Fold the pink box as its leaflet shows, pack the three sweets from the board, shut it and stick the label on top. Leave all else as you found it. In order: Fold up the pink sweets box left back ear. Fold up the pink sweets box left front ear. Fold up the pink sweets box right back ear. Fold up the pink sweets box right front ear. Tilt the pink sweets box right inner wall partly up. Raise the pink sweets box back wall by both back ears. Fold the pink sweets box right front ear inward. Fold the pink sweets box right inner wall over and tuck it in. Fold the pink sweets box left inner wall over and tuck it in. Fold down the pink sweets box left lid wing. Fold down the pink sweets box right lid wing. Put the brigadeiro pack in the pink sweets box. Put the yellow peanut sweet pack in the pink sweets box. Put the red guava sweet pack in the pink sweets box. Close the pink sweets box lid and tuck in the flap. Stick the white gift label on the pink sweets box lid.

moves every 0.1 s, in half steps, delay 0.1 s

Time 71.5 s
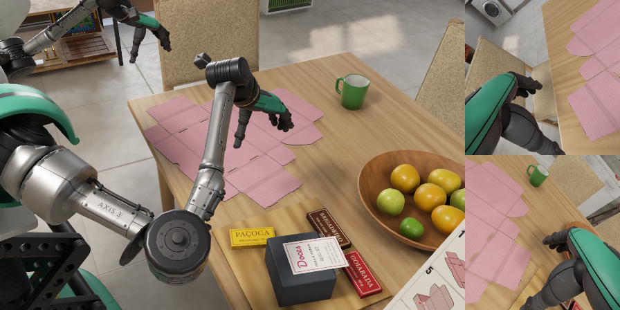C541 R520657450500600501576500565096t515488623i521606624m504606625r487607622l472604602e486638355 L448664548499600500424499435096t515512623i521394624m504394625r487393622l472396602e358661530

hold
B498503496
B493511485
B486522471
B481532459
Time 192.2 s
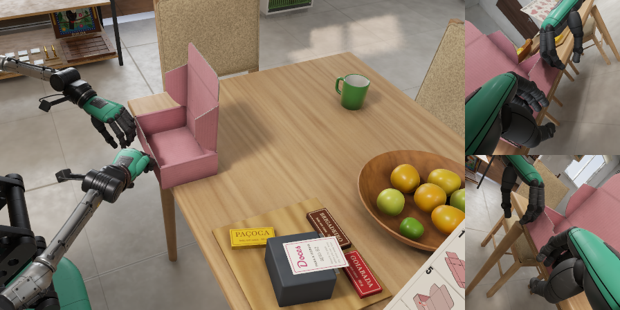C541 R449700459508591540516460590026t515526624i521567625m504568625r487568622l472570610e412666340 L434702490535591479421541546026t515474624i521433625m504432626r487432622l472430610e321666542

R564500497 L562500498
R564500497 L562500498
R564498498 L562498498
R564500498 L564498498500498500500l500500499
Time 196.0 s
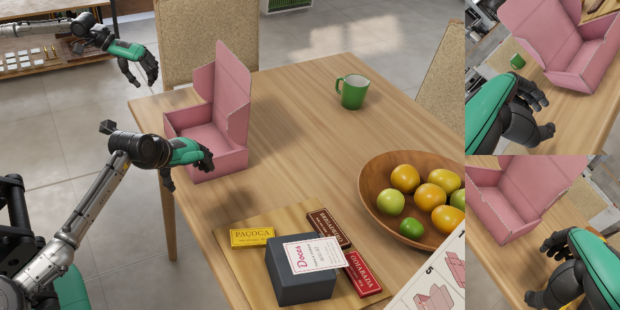C541 R481674433511599513563483575066t515507624i521587625m504588625r487588622l472590609e424649334 L443682536531595495406531517026t515474624i521433625m504432626r487432622l473430609e323653551

L496500505 B502494503
L493498506500502500500 B502493503
L493498506 B503493504
L495500507500502500500 B503492504
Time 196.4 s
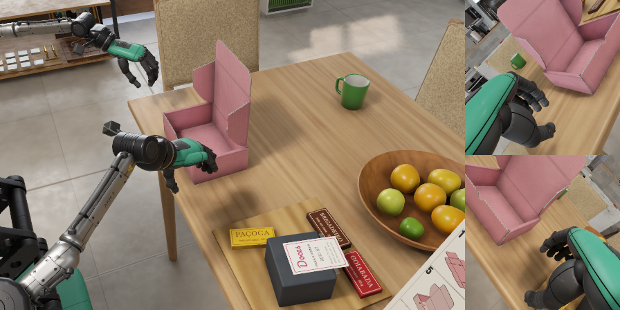C541 R483674432511599513563483576066t515507624i521587625m504588625r487588622l472590609e426649333 L443682536531595495406531516026t515474624i521433625m504432626r487432622l473430609e323653549

L494500508500502500500 B503491505
L492500508 B503490505
L490500507500502500500 B504489506
L490500509 B505488506
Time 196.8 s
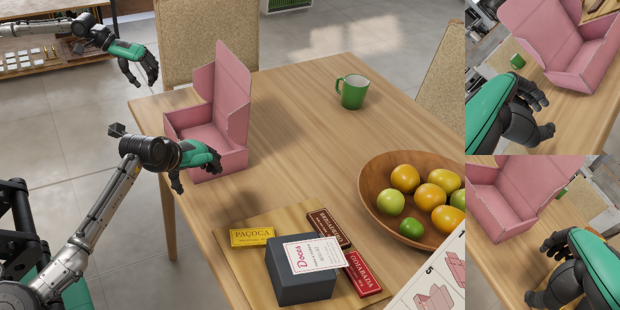C541 R486674431511599513562483577066t515507624i521587625m504588625r487588622l472590609e431649331 L443682536531595495406531516026t515474624i521433625m504432626r487432622l473430609e322651546

L491500511500502500500 B505488506
L491500511500504500500 B505487506
L491500511 B505487507
L489498510500502500500 B505486508
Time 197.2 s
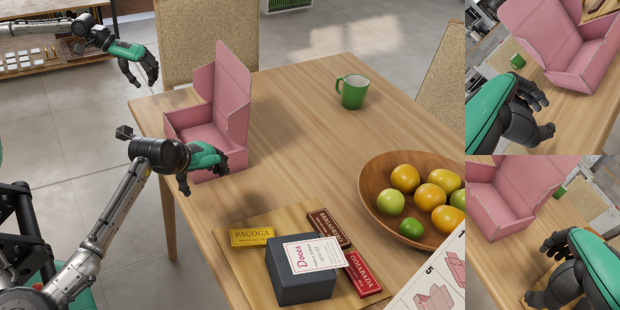C541 R490674430511599513561483578066t515507624i521587625m504588625r487588622l472590609e435649329 L443682536531595495406531517026t515474624i521433625m504432626r487432622l473430609e322649543

L489498510499502502500 B505486508
L488500512499504502500 B506484507
L489500513500504500500 B506484507
L488500514 B506484508
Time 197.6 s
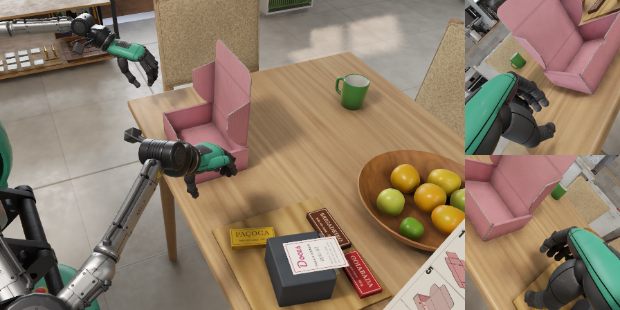C541 R495674428511599514559483579066t515507624i521587625m504588625r487588622l472590609e444649326 L443682536530595494406531517026t515474624i521433625m504432626r487432622l473430609e323647537

L487500513500502500500 B506484509
L484500514500504500500 B506483509
L488500514500504500500 B506483509
L488500514500504500500 B507483508
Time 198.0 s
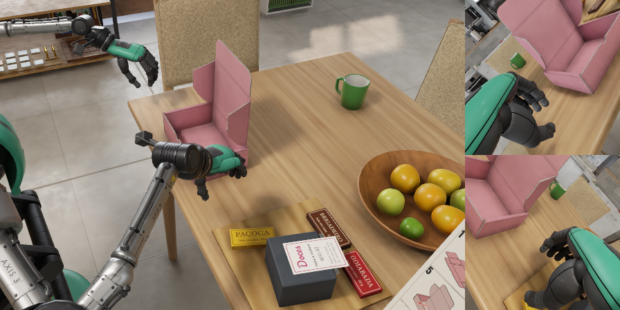C541 R500674427510599514557483581066t515507624i521587625m504588625r487588622l472590609e451649324 L443682537531595495406531516026t515474624i521433625m504432626r487432622l473430609e323645532

L486500513500504500500 B507483508
L485500515 B507483509
L486500513502504501500 B506483509
L485498515 B506483509
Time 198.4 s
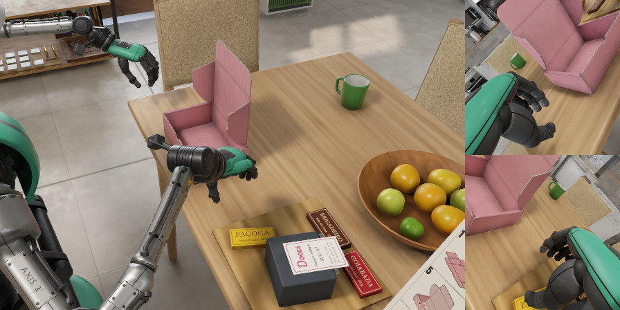C541 R505674426510599514555483582066t515507624i521587625m504588625r487588622l472590609e460649321 L443682537531595495406531516026t515474624i521433625m504432626r487432622l473430609e325643526

L488500514499504502500 B506483509
L488498514 B507483509
L488500514500504500500 B507483508
L486500512 B506483508
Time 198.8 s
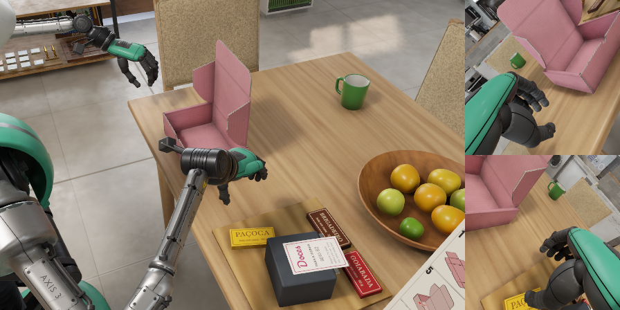C541 R511674425509599514553483583066t515507624i521587625m504588625r487588622l472590609e468649319 L443682537530595495406531516026t515474624i521433625m504432626r487432622l473430609e327643520

L487500513500504500500e497494501 B506483508
L487500513 B506484508
L487498513500502500500 B506485508
L488500511500504500500 B505485508
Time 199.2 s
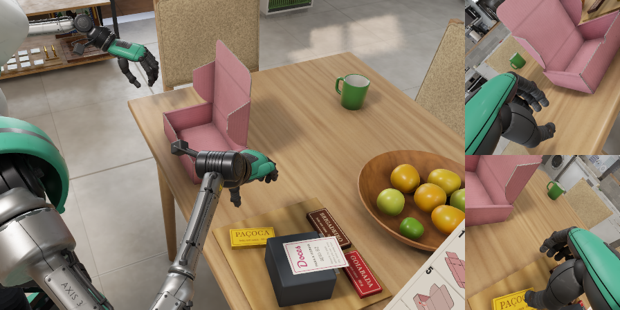C541 R516674424509599515551483584066t515507624i521587625m504588625r487588622l472590609e475649317 L443682537530595495406531516026t515474624i521433625m504432626r487432622l473430609e329641515

L488500511 B505485508
L488498511500502500500 B505486507
L491498511500502500500 B505487507
L491502511 B505487506
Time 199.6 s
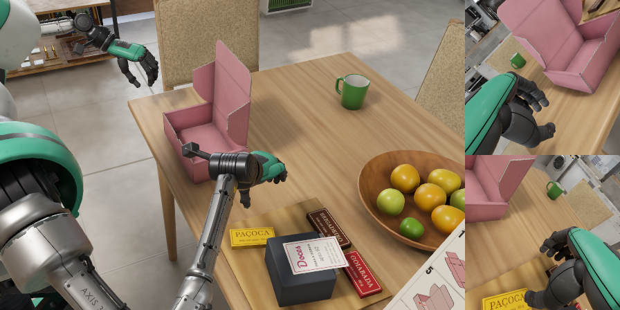C541 R521674423509599515549483586066t515507624i521587625m504588625r487588622l472590609e482649315 L443681537530595495406531516026t515474624i521433625m504432626r487432622l473430609e331642510

L491502511500502500500 B505487506
L489500509500502500500 B505488506
L493498507500504500500 B504490506
L493498507 B503491505
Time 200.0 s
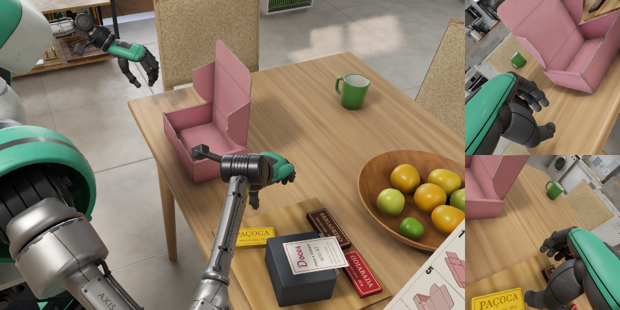C541 R525674423508599515547483586066t515507624i521587625m504588625r487588622l472590609e488649314 L443682537530595495406531516026t515474624i521433625m504432626r487432622l473430609e333642506

L492500509 B503491504
L491500506 B503491504
L495500504500502500500 B503492504
L495500504 B503494503
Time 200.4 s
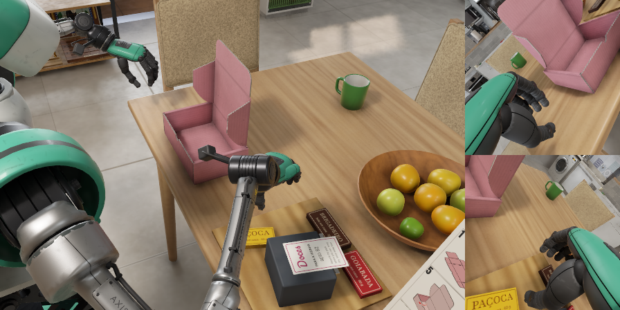C541 R527674422508599515546483587066t515507624i521587625m504588625r487588622l472590609e492649313 L443682537531595495406531516026t515474624i521433625m504432626r487432622l473430609e335643503

L495500504 B502495503
L495500507 B501496502
B501496502
L497498500
